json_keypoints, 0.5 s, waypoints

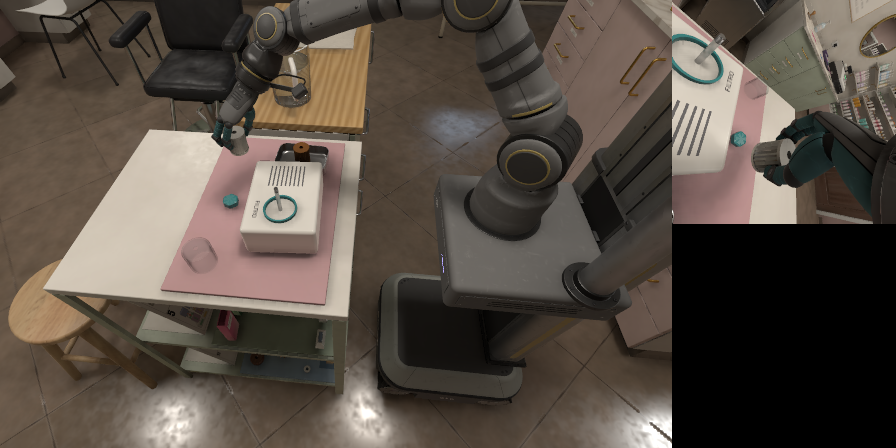R 610 -65 172, 26 -18 -95, 57 82 0, 33, tips 12 17 104, 20 62 105, 6 63 105. Base. Camera 346 464 619, 7 -59 -80, -99 -10 -1
{"arm": {"points": [578.5, -43.7, 286.0, 594.3, -86.7, 171.9, 624.7, -43.2, 172.1], "thumb": [12.4, 17.1, 104.3], "index": [20.4, 62.4, 105.3], "middle": [5.6, 63.3, 105.4]}, "base": [0.0, 0.0, 0.000]}

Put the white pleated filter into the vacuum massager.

{"arm": {"points": [473.1, 72.5, 319.2, 493.3, 36.0, 205.1, 514.3, 67.9, 205.0], "thumb": [14.2, 30.1, 102.3], "index": [18.9, 56.5, 104.4], "middle": [5.5, 57.2, 104.0]}, "base": [0.0, 0.1, 0.000]}
